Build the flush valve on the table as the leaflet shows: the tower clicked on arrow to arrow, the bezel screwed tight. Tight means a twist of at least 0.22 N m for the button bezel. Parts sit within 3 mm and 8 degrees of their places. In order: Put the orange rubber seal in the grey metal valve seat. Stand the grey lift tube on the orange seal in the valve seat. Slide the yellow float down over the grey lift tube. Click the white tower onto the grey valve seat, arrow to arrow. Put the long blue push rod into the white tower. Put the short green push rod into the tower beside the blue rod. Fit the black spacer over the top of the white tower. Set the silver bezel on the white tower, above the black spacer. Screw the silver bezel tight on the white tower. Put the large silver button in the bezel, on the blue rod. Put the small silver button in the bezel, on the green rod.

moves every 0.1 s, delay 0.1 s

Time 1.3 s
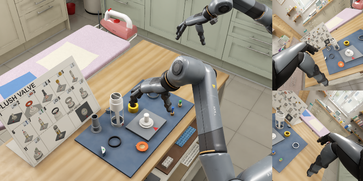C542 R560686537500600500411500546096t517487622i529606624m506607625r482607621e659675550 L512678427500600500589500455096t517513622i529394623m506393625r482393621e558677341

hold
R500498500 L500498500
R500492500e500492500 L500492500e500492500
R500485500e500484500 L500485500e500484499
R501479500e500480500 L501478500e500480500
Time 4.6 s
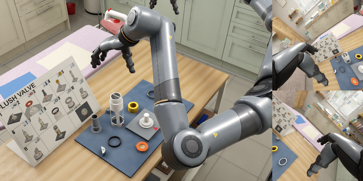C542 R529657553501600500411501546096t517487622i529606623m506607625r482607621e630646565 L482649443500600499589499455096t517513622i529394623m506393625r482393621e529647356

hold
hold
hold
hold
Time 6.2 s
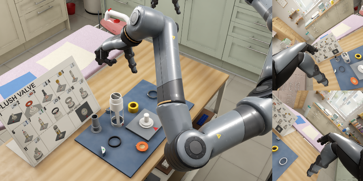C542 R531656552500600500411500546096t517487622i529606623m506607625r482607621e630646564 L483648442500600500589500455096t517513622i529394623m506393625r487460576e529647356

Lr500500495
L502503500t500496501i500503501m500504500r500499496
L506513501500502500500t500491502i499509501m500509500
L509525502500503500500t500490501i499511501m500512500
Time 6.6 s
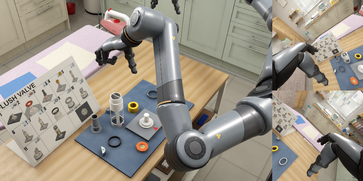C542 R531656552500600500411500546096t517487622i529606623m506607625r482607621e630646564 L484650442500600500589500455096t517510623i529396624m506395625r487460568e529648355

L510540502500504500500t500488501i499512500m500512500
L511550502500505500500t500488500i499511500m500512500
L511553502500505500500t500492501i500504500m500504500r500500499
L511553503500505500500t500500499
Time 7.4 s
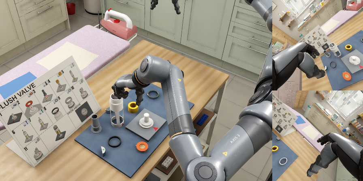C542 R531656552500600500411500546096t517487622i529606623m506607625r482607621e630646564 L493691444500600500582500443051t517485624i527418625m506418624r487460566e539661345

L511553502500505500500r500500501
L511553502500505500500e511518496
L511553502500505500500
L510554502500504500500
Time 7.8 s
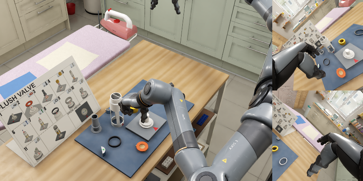C542 R531656552500600500411500546096t517487622i529606623m506607625r482607621e630646564 L498715445500600499577500436062t517492624i527414625m506414624r487460567e544670343

L510554503500504500500
L510554502500505500500
L510553502500505500500
L509551501500504500500
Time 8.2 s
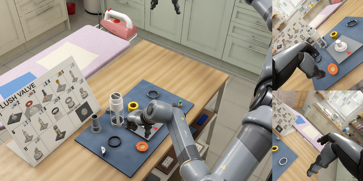C542 R531656552500600500411500546096t517487622i529606623m506607625r482607621e630646564 L503738446500600499572500431062t517492624i527414625m506414624r487460567e549680343

L507543501501504500500
L504533501501503500500
L501517500
hold
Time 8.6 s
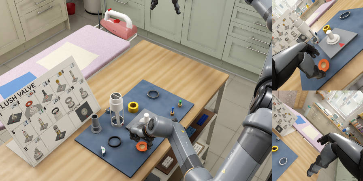C542 R531656552500600500411500546096t517487622i529606623m506607625r482607621e630646564 L505755447500600500569500427062t517492624i527414625m506414624r487460567e553689346

L500499500
hold
hold
L500507501
L501515502500501500500
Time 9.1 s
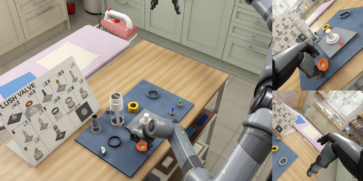C542 R531656552500600500411500546096t517487622i529606623m506607625r482607621e630646564 L505756447500600500569500427062t517492624i527414625m506414624r487460567e554689346

L501517501
L500514500
L501509500
hold
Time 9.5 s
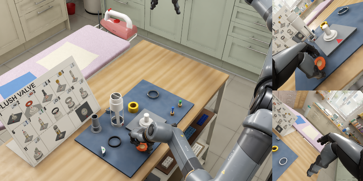C542 R531656552500600500411500546096t517487622i529606623m506607625r482607621e630646564 L506762447500600500568500427062t517492624i527414625m506414624r487460567e555693348

L500500500
Lt500499500i500502500m500503500
Lt500493500i499508500m500505500
Lt500491500i500504500m500505500
Lt500497500i500504500m500505500
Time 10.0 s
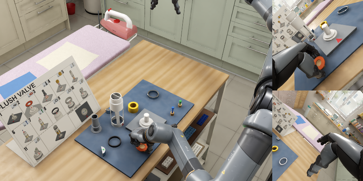C542 R531656552500600500411500546096t517487622i529606623m506607625r482607621e630646564 L506763447500600500568500427054t517489624i527418625m506418624r487460567e555693348

Lt500497500i500499500m500505500
Lt500501500i500501500m500501500
Lt500496500i500502500m500501500r500500499
Lt500493499i500505499m500502499r500500497
Lt500491498i500505499m500504499
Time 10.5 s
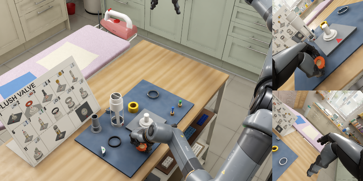C542 R531656552500600500411500546096t517487622i529606623m506607625r482607621e630646564 L506763447500600500568500427049t517486624i527418625m506421625r487460566e555693348

Lr500500497
Lt500491499i499507500m500506499r500500497
Lr500500497
Lm500506499r500500497
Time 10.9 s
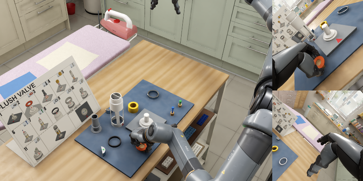C542 R531656552500600500411500546096t517487622i529606623m506607625r482607621e630646564 L506763447500600500568500427046t517483623i527420624m506422624r487460562e555693348

L500498500r500500497
L501485501500503500500e491488496
L501471505500507500500r500499498
L502464515500510500500
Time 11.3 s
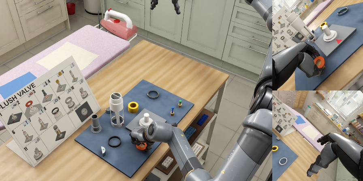C542 R531656552500600500411500546096t517487622i529606623m506607625r482607621e630646564 L506760448500600500567500426044t517483624i526422625m506422624r487460559e554691347

L504463525500512500500
L506469536500512500500t501493499i500502499r500499499
L507477542500512500500t501494499m500504499
L507485546500512499500i500501500r500499499
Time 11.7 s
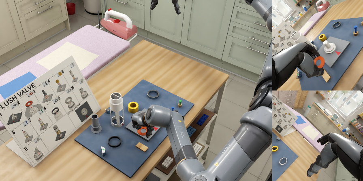C542 R531656552500600500411500546096t517487622i529606623m506607625r482607621e630646564 L507745457499600500554500416043t517483624i526423625m506423624r487459557e545685351

L506491545500512499500t500492499i500503500
L505500535500510500500t500491499m500505499
L504508523500507501500t500490499i500505500m500507499
L503507511501504500500
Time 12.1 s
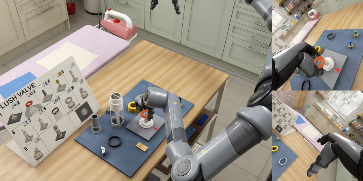C542 R531656552500600500411500546096t517487622i529606623m506607625r482607621e630646564 L510742476500600499539499408044t517483623i526422625m506423624r486458557e537688365

L501502503
Lt501492499i500503499m500505499r500499500
Lt501494499i500502499m500503499
L500501500t500496500i500501500r500500501
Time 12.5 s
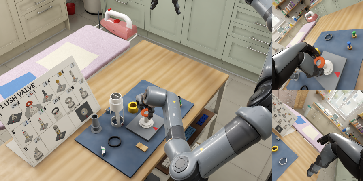C542 R531656552500600500411500546096t517487622i529606623m506607625r482607621e630646564 L511743479500600500535500406043t517483624i526423625m506423624r486457556e536689367

L500503500t500497500m500502500r500501503
L500506500t500493499i500502500m500504499
L500507500t500490499i500503500m500505499r500500501
L500506500r500500499
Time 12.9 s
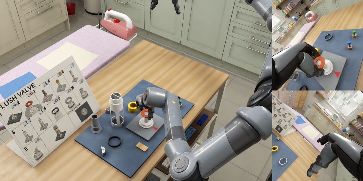C542 R531656552500600500411500546096t517487622i529606623m506607625r482607621e630646564 L511745479500600500535500406044t517484624i526423625m506423625r487458559e537689368

L500504500r500500498
Lt501493499
Lt501495499i500502499m500504499
Lt500496500m500503500r500500501
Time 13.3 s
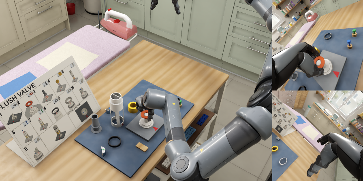C542 R531656552500600500411500546096t517487622i529606623m506607625r482607621e630646564 L511747479500600500535500406044t517483624i526423625m506423624r487458557e537690368

Lt500497500i500501500m500502500
Lt500498500i500500501m500501500
Lt500499500m500500499r500500499
Lt500501500i500499500m500499500
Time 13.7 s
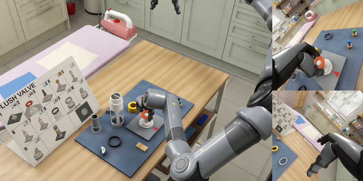C542 R531656552500600500411500546096t517487622i529606623m506607625r482607621e630646564 L511747479500600500535500406046t517484624i526422625m506422625r487458558e537690368

Lt500501500i500498500m500498500
Lt500502500i500497500m500498500
Lt500504500i500496500m500496500
Lm500497500
Lr500501504
Lr500501505
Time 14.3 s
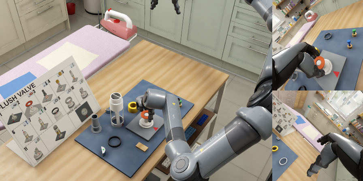C542 R531656552500600500411500546096t517487622i529606623m506607625r482607621e630646564 L511747479500600500535500406054t517489624i527418625m506418625r487458557e537690368

Lr500501505
Lr500501505
Lr500501504
Lr500500503
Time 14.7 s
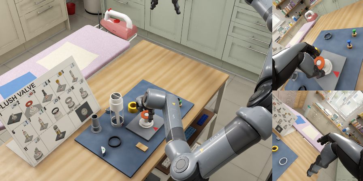C542 R531656552500600500411500546096t517487622i529606623m506607625r482607621e630646564 L511747479500600500535500406056t517489624i527417625m506417625r487459563e537690368

hold
L500499499r500500501
L500494500
L500490500
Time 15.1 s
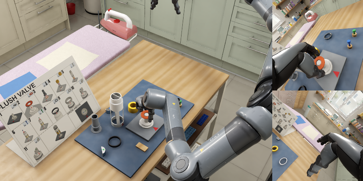C542 R531656552500600500411500546096t517487622i529606623m506607625r482607621e630646564 L511746479500600500535500406056t517489624i527417625m506417625r487460566e537690368

L500492500499500501500
L500495500
hold
hold
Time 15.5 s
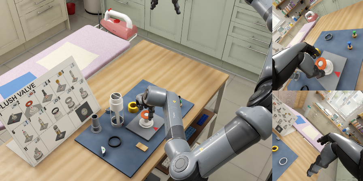C542 R531656552500600500411500546096t517487622i529606623m506607625r482607621e630646564 L511743479499600499535500406056t517489624i527417625m506417625r487460567e536689368

Lt500498500i500502500m500503500
Lt500492500i499507500m500508500
Lt500489500i499511500m500512500
Lt500489500i499512500m500512500
Lt500491500i499507500m500505500
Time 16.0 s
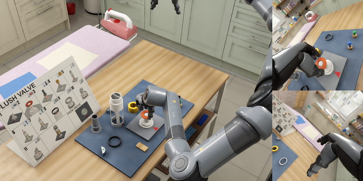C542 R531656552500600500411500546096t517487622i529606623m506607625r482607621e630646564 L511743479499600499535499406042t517483624i526424625m506425625r487460567e536689368

Lt500496500i500505500m500504500
Lt500500499m500501500
Lt501494499i500505499m500505499r500500499
L500501500t500498500i500501500m500501500r500500501
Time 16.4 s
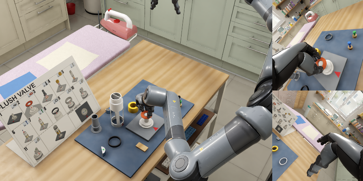C542 R531656552500600500411500546096t517487622i529606623m506607625r482607621e630646564 L511743479499600499535499406027t517476624i525432625m506432625r487460567e536689368

L500507500i500499500r500500501
L500514500
L501517499m500499500
L501521498i500498500
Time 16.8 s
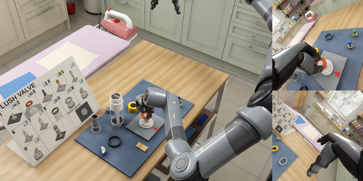C542 R531656552500600500411500546096t517487622i529606623m506607625r482607621e630646564 L511746479499600500535500406023t517473624i525434625m506434624r487460567e537690368

L500523499
L500523499t500501500i500498500m500499501
L500523498m500498501
L500521498t499502500
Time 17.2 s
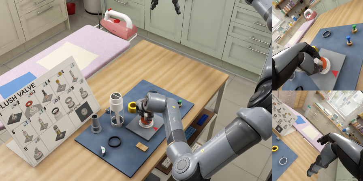C542 R531656552500600500411500546096t517487622i529606623m506607625r482607621e630646564 L511753479499600500535500406023t517473623i525433624m506433624r487460567e539693369

L500515498i500498501
hold
L500513498i500498501
hold
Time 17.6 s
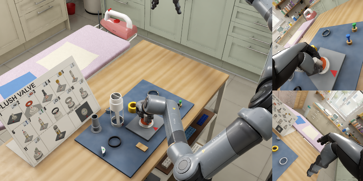C542 R532656552500600500411500546096t517487622i529606623m506607625r482607621e630646564 L511755479499600500535501406024t517473623i525433624m506432625r487460567e539694370

Lt500502501
Li500496500
hold
L500510497t500506501i501493500m500497500
L500503497t500507501i501493501m500497500
L500499497t500508501m500497500
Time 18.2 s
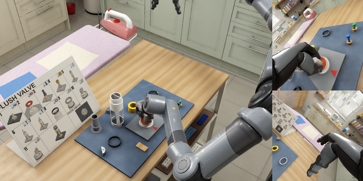C542 R531656552500600500411500546096t517487622i529606623m506607625r482607621e630646564 L511755479499600500535500406025t516473623i526431624m506431625r487460567e539694370

L500498499t500502500m500498500
Lt500499499i500498500m500499500
L501499500t500498500i500503500m500501500
hold
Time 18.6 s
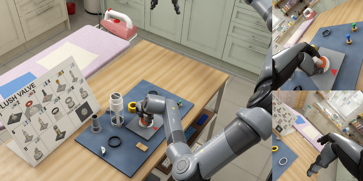C542 R531656552500600500411500546096t517487622i529606623m506607625r482607621e630646564 L511754479499600499535499406035t517479624i526425625m506428625r487460567e539693369

L500493500t500499500i500503500
L500478500e493488496
L499462500t500504500i500497500m500496500
L498451500500501500500
